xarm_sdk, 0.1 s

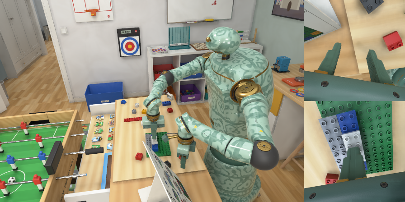R 526 108 65, 0 0 -100, -100 5 0, 0. L 414 317 76, 0 0 -100, -40 -92 0, 48. Base. Camera 603 981 780, -7 -87 -49, -99 11 -4
right.set_servo_cartesian([526.1, 107.9, 64.8, -179.8, 0.2, -92.7])
right.set_gripper_position(0)
left.set_servo_cartesian([413.7, 316.5, 76.1, 180.0, 0.0, -23.3])
left.set_gripper_position(368)
base.move(0.0, 0.0, 0.0)

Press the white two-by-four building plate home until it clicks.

right.set_servo_cartesian([525.5, 107.8, 63.9, -179.8, 0.2, -92.7])
left.set_servo_cartesian([413.8, 316.4, 76.1, 180.0, 0.0, -23.3])
